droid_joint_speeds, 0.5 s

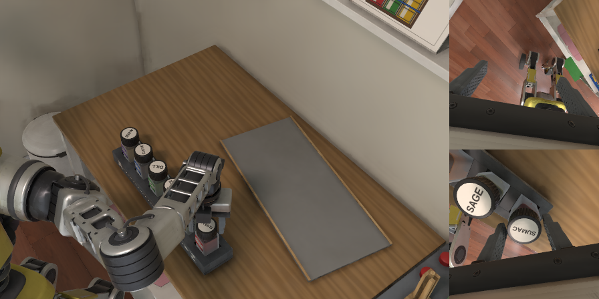R joints 50 137 -60 133 -69 72 167, 175 -457 936, 0 0 -100, 23 -97 0, 57. L joints -12 139 42 98 141 -99 37, 348 249 1169, 0 0 -100, 0 -100 0, 110. Torso joints 337. Base. Camera -479 -719 1973, 64 21 -74, 31 -95 0

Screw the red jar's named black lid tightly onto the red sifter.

[0.11, 0.07, 0.45, -0.19, 0.33, 0.50, -0.54, 0.48, 0.00, 0.00, 0.00, 0.00, 0.00, 0.00, 0.00, 0.00, 0.000, 0.000, 0.000, 0.000]
